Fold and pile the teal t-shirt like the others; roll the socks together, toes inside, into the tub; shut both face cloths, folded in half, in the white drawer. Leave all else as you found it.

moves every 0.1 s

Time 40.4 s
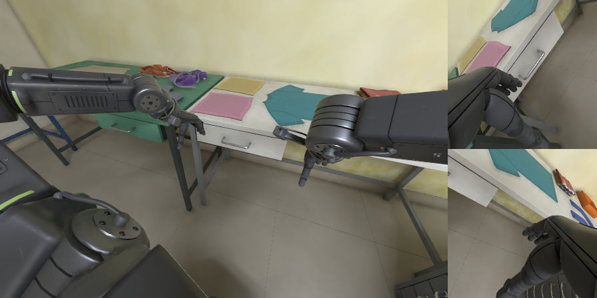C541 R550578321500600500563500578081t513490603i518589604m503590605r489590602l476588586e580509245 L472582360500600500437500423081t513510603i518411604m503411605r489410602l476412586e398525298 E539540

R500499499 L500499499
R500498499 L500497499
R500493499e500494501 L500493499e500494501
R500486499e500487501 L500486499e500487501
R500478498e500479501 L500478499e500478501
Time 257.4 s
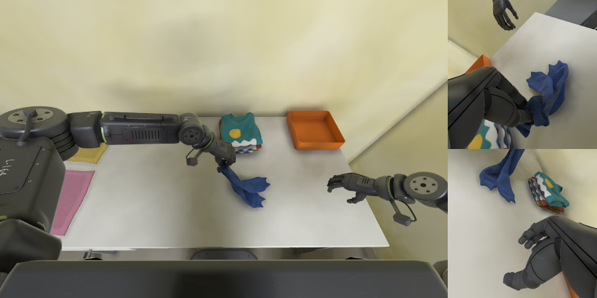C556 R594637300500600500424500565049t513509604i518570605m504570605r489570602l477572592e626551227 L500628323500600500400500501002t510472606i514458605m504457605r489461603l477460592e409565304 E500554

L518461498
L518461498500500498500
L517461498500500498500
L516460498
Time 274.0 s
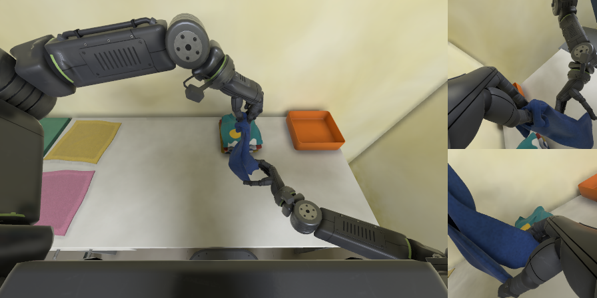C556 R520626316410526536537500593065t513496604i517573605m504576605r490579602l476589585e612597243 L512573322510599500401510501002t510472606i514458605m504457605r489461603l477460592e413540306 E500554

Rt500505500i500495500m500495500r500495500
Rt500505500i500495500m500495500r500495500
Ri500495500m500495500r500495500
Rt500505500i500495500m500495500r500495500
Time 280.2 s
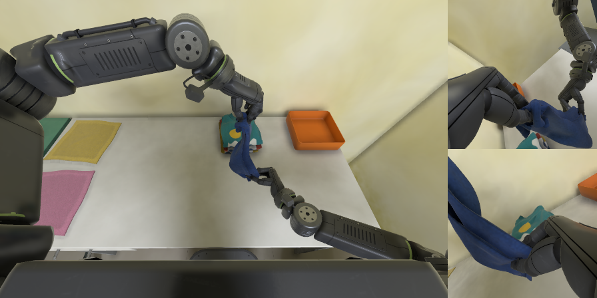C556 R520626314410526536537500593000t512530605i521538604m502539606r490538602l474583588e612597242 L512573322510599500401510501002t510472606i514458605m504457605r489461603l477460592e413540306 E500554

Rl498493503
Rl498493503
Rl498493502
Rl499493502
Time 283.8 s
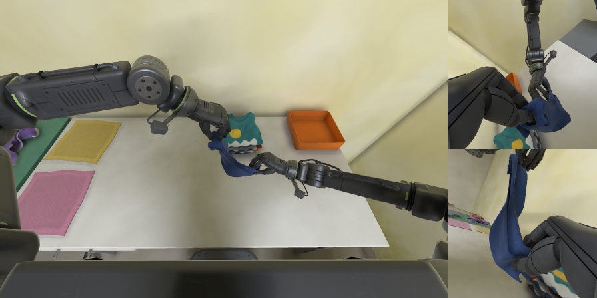C556 R521631320425567505443433547000t512531605i521538604m502539606r490538602l478545590e615580266 L494587318513599501401513494002t510472606i514458605m504457605r489461603l477460592e396548295 E500554

R499501501515489491500 L489512492500498499500
R499501501514488491500 L489513492500497499500
R500501502514488490500 L489514492
R500501502514489490500 L490514492501497500500
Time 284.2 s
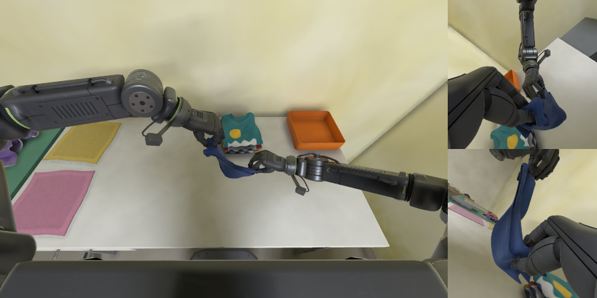C556 R521632321432573507431433528000t512531605i521538604m502539606r490538602l478545590e614578270 L491591316514599502401514491002t510472606i514458605m504457605r489461603l477460592e392550292 E500554

R500501502515489491500 L491514492501497499500
R500502501515489491500 L492514491501497499500
R500502501515489491500 L493514491500497499500
R500501501515489490500 L494514492500497499500
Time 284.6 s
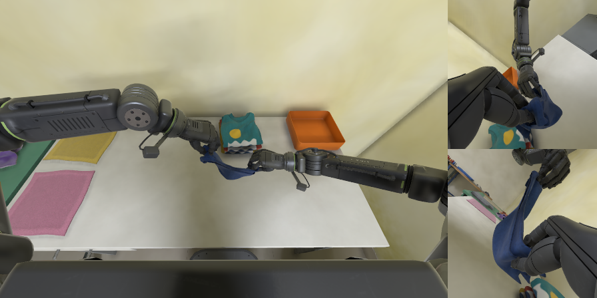C556 R522633322439578512422438508000t512531605i521539604m502539606r490538602l478545590e614575274 L488596314515599503402515488002t510472606i514458605m504457605r489461603l477460592e389552289 E500554

R500501501514489490500 L495514492500496499500
R500501501514489490500 L495514492501496499500
R500502501514488491500 L496513492501496499500
R500502501515488491500 L497513491501496499500
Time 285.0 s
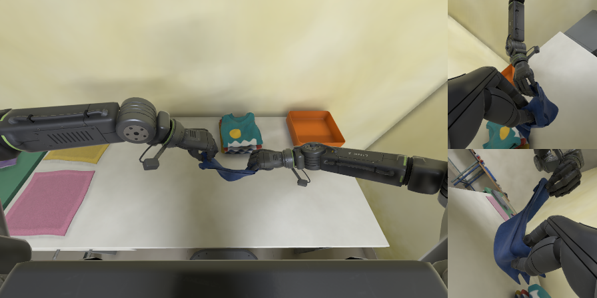C556 R522633322445582517416447488000t512531605i521539604m502539606r490538602l478545590e613572277 L487601312516599504403516483002t510472606i514458605m504457605r489461603l477460592e386555286 E500554

R500501501515489491500 L499512492500496499500e498504497
R500501501515489490500 L499513492500496499500e498505497
R500501501514490491500 L500512492500496499500e497506497
R500501501510492493500 L500509493e498504498
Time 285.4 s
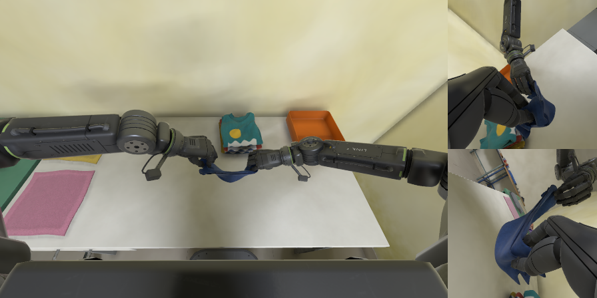C556 R522634323452584525414459470000t512531605i521539604m502539606r490538602l478545590e612569280 L487605309517598505404517479002t510472606i514458605m504457605r489461603l477460592e385556285 E500554

hold
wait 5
L500500499
hold
hold
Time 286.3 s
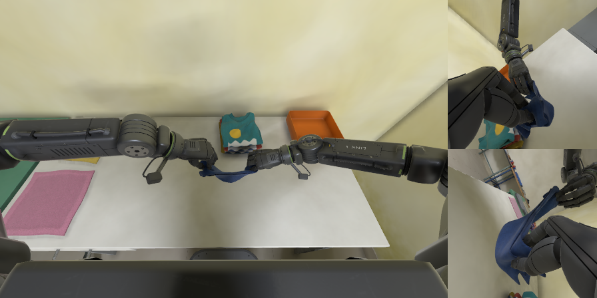C556 R522634324453584526414462467000t512531605i521539604m502539606r490538602l478545590e611568281 L487606309517598505404517478002t510472606i514458605m504457605r489461603l477460592e385557285 E500554

R500500499505497497500 L500505497501499499500
R500501500509493494500 L500509494501497499500
R500502500513490491500 L501513492501496499500
R500502501514489490500 L501515492501495499500
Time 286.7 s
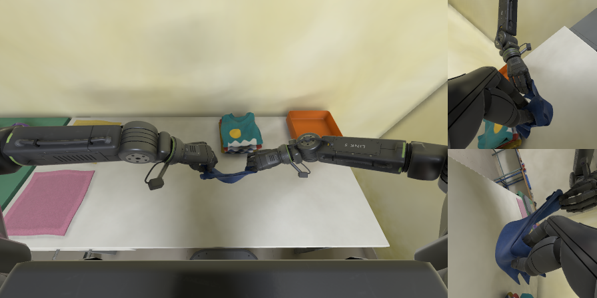C556 R523635324456584531414471457000t512531605i521539604m502539606r490538602l478545590e610566282 L487609308517598507405519476002t510472606i514458605m504457605r489461603l477460592e385559284 E500554

R500502501514489490500 L501515492501495498500
R500502501514489490500 L502516492501495498500
R500502501514489489500e492482513 L502515492501495498500
R500502501514489489500 L503515493501495498500
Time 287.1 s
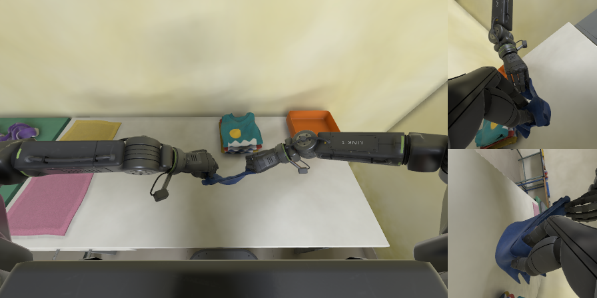C556 R523636325462584539418489443000t512531605i521539604m502539606r490538602l478545590e609562285 L488614305519598509407521470002t510472606i514458605m504457605r489461603l477460592e385564283 E500554

R500502501514489489500 L503515493501495498500
R500502501514489489500 L503515494501494498500
R501502501514489489500 L503515494501494498500
R501502500514489489500 L504514495501494498500
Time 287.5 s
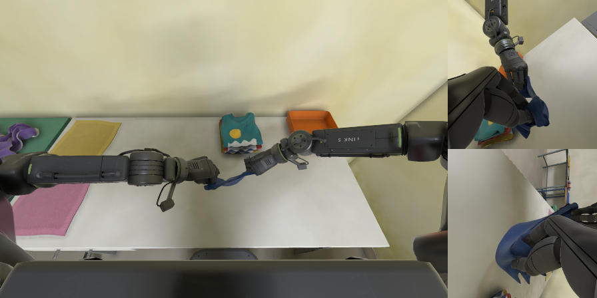C556 R523637326466581548426509433000t512531605i521539604m502539606r490538602l478545590e606557289 L489619304521597511409523465002t510472606i514458605m504457606r489461603l477460592e385570281 E500554

R501502500514489489500 L504514496501494498500
R500502501513489489500e488484512 L504513496501494498500
R500502501513489489500e488486511 L504513496501494498500
R500503501513489488500e487488511 L504512497501494498500
